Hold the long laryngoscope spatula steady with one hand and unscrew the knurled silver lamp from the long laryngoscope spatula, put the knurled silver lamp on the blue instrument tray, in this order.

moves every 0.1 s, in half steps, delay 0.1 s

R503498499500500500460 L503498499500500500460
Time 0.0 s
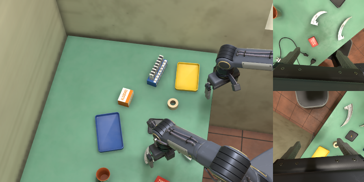C560 R566894480500600500412500453110e636811453 L509907415500600500588500547110e554805367

R491506497494504500460 L509500510499502502460
R470516494485510499460 L521502525497506508460
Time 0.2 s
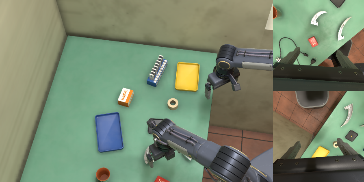C560 R566894480500600499412500453110e636811453 L510907415500600500588500547110e554805367

R448532492474518495500 L534508546494510511460
R431548486464526493460 L547512564493512514467
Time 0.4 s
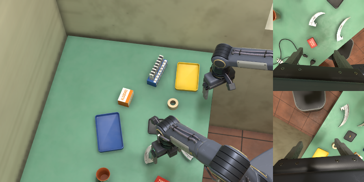C560 R562896479501600492409498458088e632813455 L512908419497600499589504545086e553805367

R420562480458530493460 L554518575491514518500
R425566479457532495461 L553522572491516518500
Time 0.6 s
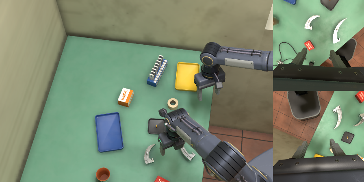C560 R553902478503597477405495468060e623821460 L517909427491599496591510540063e551805370

R432572477455532494500 L553530570492516516500
R438580478455532494500 L551536571492516516500
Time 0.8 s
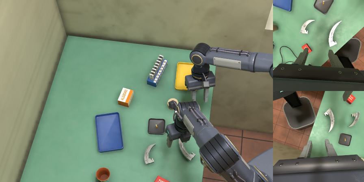C560 R543912475501590457402493484028e611838468 L525913437482598492593520532060e546807381

R449584477457532495500 L544546567491516518500
R458588474457532495500 L540558559491516518500
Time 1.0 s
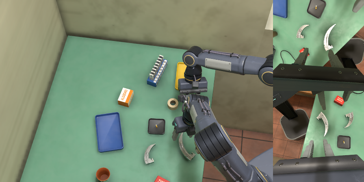C560 R537922472497582443400494497028e606851473 L529919444475596490593527525060e543809392

R468586476457530495500 L531566545494514517500
R478582479462528495500 L516570531495512515500
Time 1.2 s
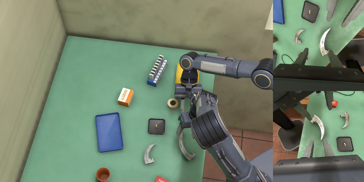C560 R533929470493575434400496506028e605857475 L532924449470595489592532521060e543811399

R485566482469524497500 L507562517496512511500
R492548487477518498500 L500546506497508509500
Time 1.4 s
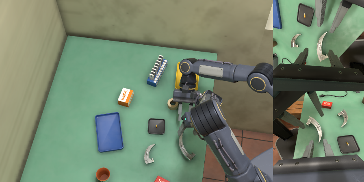C560 R531939468487563424402501518028e604872479 L533933452463592488591538515060e543816413

R499528491485510499500 L500526500498504506500
L503510499
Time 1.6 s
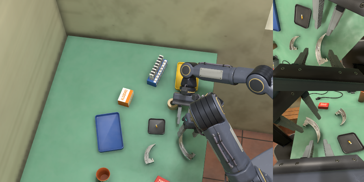C560 R530942467484560421402502522028e604875480 L533936452461591488591540513060e543818416

hold
R503498499 L501498498
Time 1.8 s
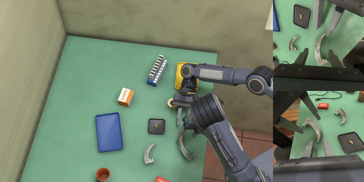C560 R530943467483558421403503522028e604877480 L533937452461591488591541513060e543818417

hold
hold
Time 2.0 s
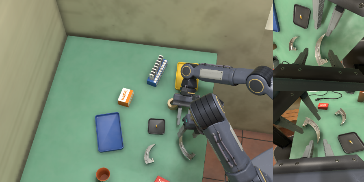C560 R530943467483558421403502522028e604877480 L533937452461591488591540513060e543818417

hold
R505498498 L503496499
hold
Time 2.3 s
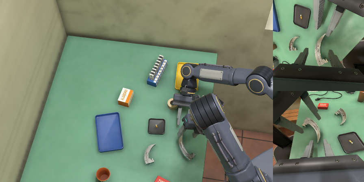C560 R530943467484559421402502522028e604877480 L533937452461591488591540513060e543818417

hold
R501500496 L503500499500500500460
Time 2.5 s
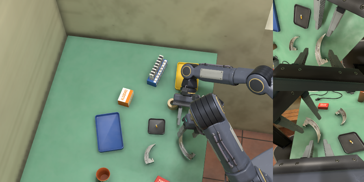C560 R531943467484559421402502522028e604876480 L533937452461591488591540513060e543818417

R499508485 L499510497500500500460
R496518471 L493520495499500502460
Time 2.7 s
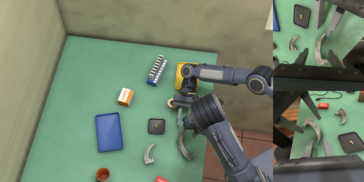C560 R530943467483559421403502522028e604877480 L533937452461591488591540513060e543818417

R492524463 L489528494
R493526461 L488530493500500500460
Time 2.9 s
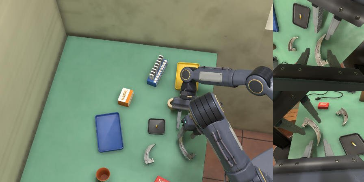C560 R529946463484559421402503522028e603877480 L532940452460591488590541513045e543819419

R494522468 L489524494
R496516475 L493518495
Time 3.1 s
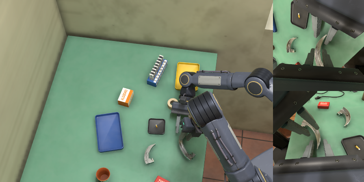C560 R528949459484559421402503522028e602878478 L530943451461591488590541513020e542821421

R500506487 L498510499
hold
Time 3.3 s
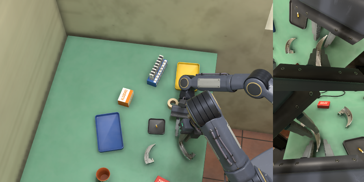C560 R528951457484559421402503522028e601878477 L529945451461591488591541513012e541823423

L503498499
R503498499500500500472
hold
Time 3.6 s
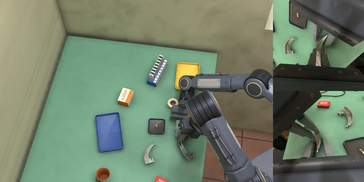C560 R528950457484559421402502522028e601878477 L529945451461591488590541513012e541823423

hold
hold
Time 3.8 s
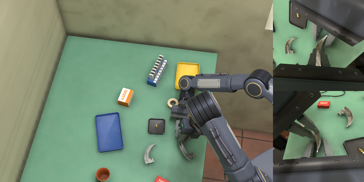C560 R528950457484559421402503522022e601878477 L529945451461591488590541513012e541823422

hold
hold
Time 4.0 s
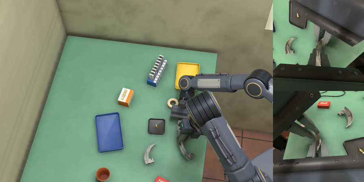C560 R528950457484559421402503522011e601878477 L529945451461591488590541513012e541823422

hold
R503502499
R503504499
hold
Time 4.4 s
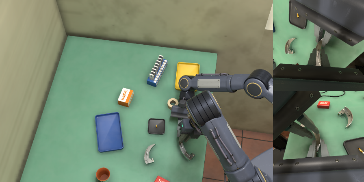C560 R528950457484558421402503522011e601878477 L529945451461591488590541513012e541823422

hold
R503504499502500501500 L492500497500500500488
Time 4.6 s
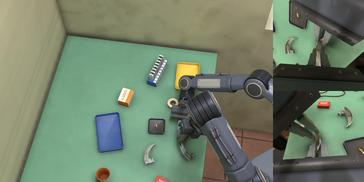C560 R528950457484558420402503522011e601878477 L529945451461591488590541513012e541823423

L484502496
L484502496
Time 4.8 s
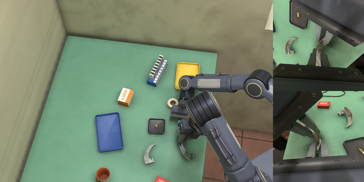C560 R528950457484558420402503522011e601878477 L528946451461591488591541513012e541823422

L491504497
L494506498
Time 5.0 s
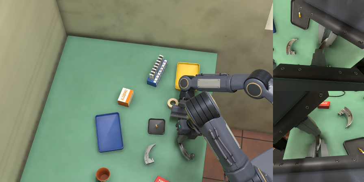C560 R528950457484558420402503522011e601878477 L526946450461591488591541512000e540823422

L497510497
L507510498
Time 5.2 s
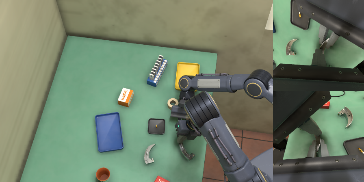C560 R528950457484558421403503522011e601878477 L525947450461591488591541513000e539824423

L517512500
L525516501
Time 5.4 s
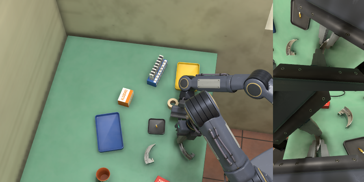C560 R528950457484558421402503522011e601878477 L526947450460591488590541513000e540824423

L529518502
L517506500
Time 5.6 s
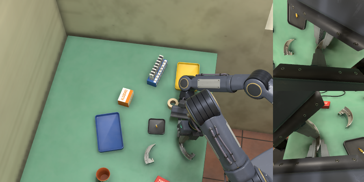C560 R528950457484558420402503522011e601879477 L529949451460591488590541512000e541825426

L505494498
L487486495
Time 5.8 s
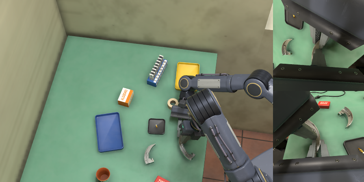C560 R528950457484558420402503522011e601878477 L530949451461591487590541512000e541825426

L474482495
L478492496
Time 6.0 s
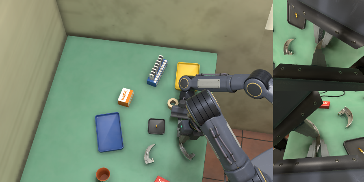C560 R528950457484558420402503522011e601878477 L527947450461591488591541513000e540824423

L492502499
L509508499
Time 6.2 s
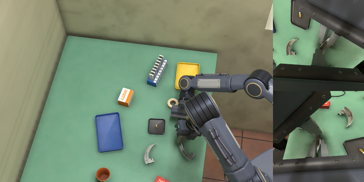C560 R528950457484558420402503522011e601878477 L525947450461591488591541513000e540824422

L519510500
L527514501
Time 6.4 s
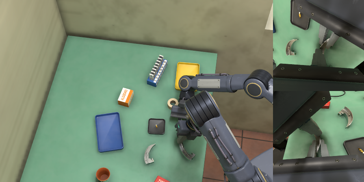C560 R528950457484558420402503522011e601878477 L526947450461591488590541513000e540824423

L523512500
L515504499
